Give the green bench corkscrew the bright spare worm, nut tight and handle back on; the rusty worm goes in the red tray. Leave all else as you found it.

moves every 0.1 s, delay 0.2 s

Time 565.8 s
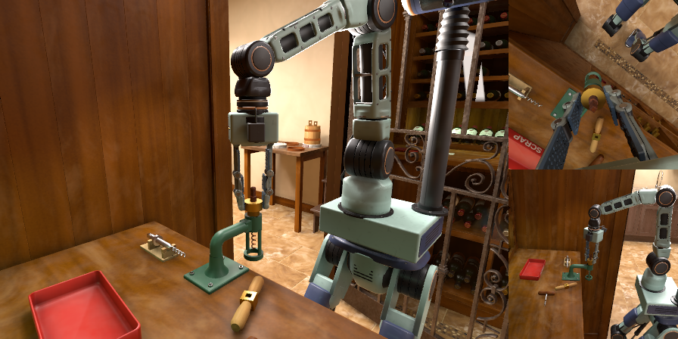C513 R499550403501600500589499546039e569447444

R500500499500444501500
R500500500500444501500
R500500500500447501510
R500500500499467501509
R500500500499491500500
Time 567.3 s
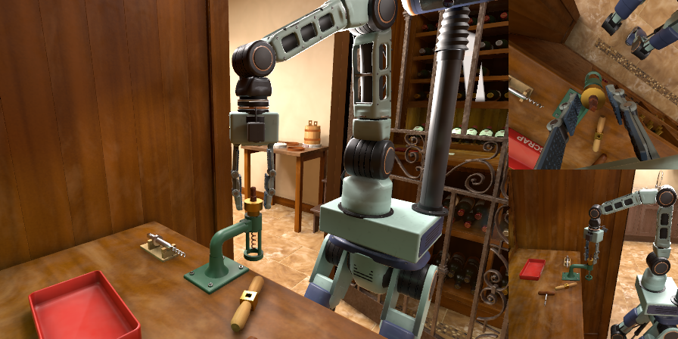C513 R499550403500600500600500492048e569447445

R501500500499556500500
R500500500499556500500
R500500500499557499500
R499500500500555499500
R499500500500556500500
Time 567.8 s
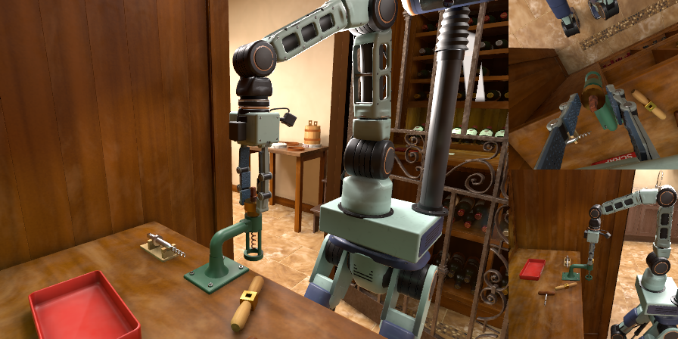C513 R499550403500600500542500409048e569447445

R500500500500555500500
R501500500499555500500
R500500500499556500500
R500500500500557500500
R500500500500556499500
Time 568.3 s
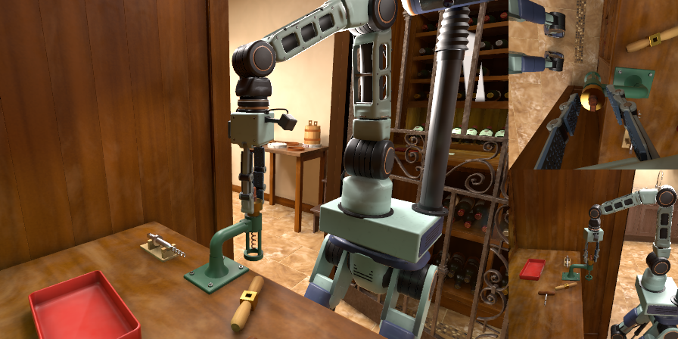C513 R499550403500600500443500418048e569447445

R500500500499557500500
R500500500499557500500
R500500500499556500500
R500500500500552500480
R500500500500534500500
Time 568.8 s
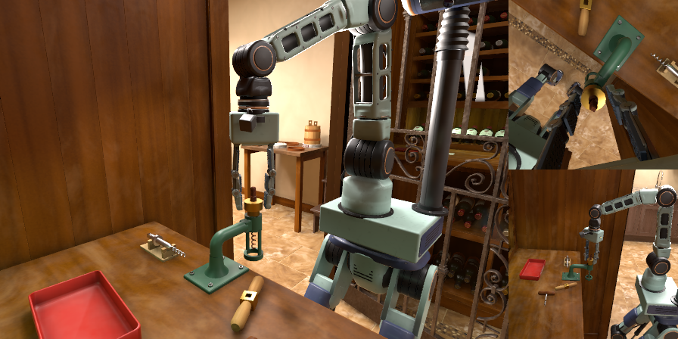C513 R499550403500600500400500507048e569447445

R500500500500513500500
hold
hold
hold
hold
